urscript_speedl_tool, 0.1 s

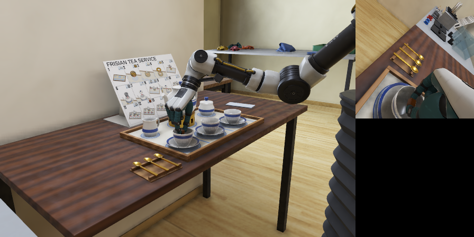R 8 328 933, 0 100 0, -67 0 -74, 3, tips 15 35 125, 15 61 126, 7 45 63, -10 42 56, -22 41 51. Base. Camera 396, -1 30 96, 100 2 0

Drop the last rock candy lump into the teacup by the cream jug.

speedl(in_tool([0.000, 0.000, 0.014, 0.00, 0.00, 0.00]), a=5)
rq_move(255)
set_thumb([0.000, 0.000, 0.000])
set_index([0.000, 0.000, 0.000])
set_middle([0.000, 0.000, 0.000])
set_ring([0.000, 0.000, 0.000])
set_little([0.000, 0.000, 0.000])
set_base([0.000, 0.000, 0.00])
